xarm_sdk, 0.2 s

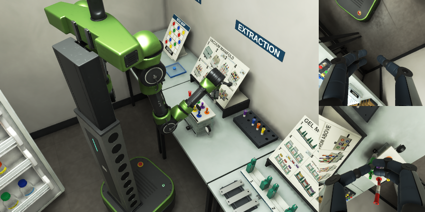R 498 -283 1049, 11 6 -99, -86 -50 -13, 3, tips 0 -11 129, 12 9 130, -12 9 130. L 202 482 946, 7 -12 -99, -50 86 -14, 22, tips 0 20 146, 12 -19 146, -12 -18 146. Base. Camera -482 -950 2148, 45 54 -71, 72 -69 -7
right.set_servo_cartesian([498.4, -283.3, 1048.9, -172.8, -0.3, -59.8])
right.set_gripper_position(22)
right.move_thumb(0.0, -11.0, 128.7)
right.move_index(11.5, 9.4, 130.4)
right.move_middle(-11.5, 9.5, 130.4)
left.set_servo_cartesian([202.3, 481.7, 946.0, -172.2, 0.0, -149.8])
left.set_gripper_position(150)
left.move_thumb(0.0, 20.4, 145.8)
left.move_index(11.5, -19.2, 146.2)
left.move_middle(-11.5, -18.5, 146.4)
base.move(0.0, 0.0, 0.0)

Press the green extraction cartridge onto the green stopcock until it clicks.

right.set_servo_cartesian([480.9, -226.8, 1068.3, -172.8, 0.2, -54.1])
right.set_gripper_position(0)
right.move_thumb(0.0, -4.4, 124.6)
right.move_index(11.5, 4.9, 127.9)
right.move_middle(-11.5, 5.4, 128.4)
left.set_servo_cartesian([202.4, 481.6, 946.1, -172.2, 0.0, -149.8])
left.move_index(11.5, -19.3, 146.1)
left.move_middle(-11.5, -18.9, 146.0)
